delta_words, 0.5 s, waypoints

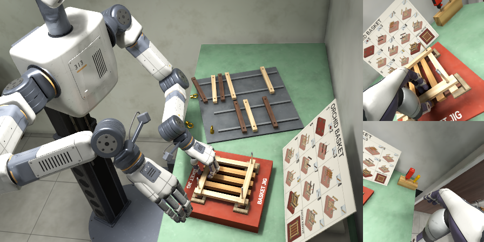R -132 770 511, 0 100 0, 87 0 -50, 96, tips 15 -12 123, 21 106 124, 4 106 125, -13 107 122, -28 104 102. L -53 1100 835, 0 100 0, -94 0 33, 25, tips 15 -27 124, 23 -66 125, 7 -67 126, -10 -40 61, -21 -39 55. Base. Camera 1198, -9 70 71, 99 12 0

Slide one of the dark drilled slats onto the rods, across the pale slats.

R right 0 L right 32 up 77 away 38 ccw 3 open 1t499500500i500499500m500500500r500500504l500500503 B500500500
